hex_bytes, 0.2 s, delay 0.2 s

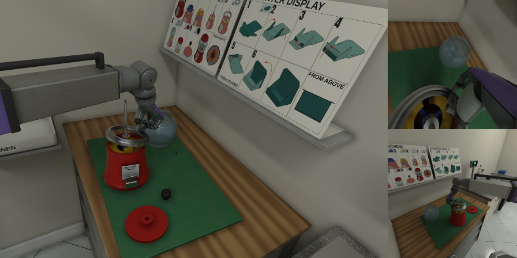R -129 478 739, -23 93 -28, 45 36 82, 0, tips 18 39 104, 19 58 104, 7 32 70, -8 29 64, -17 31 56. Base. Camera 646, 6 51 86, 99 -12 0

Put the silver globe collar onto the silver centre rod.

8188248498068057F0FF7800800800800800800800800800800800800800800800800800800
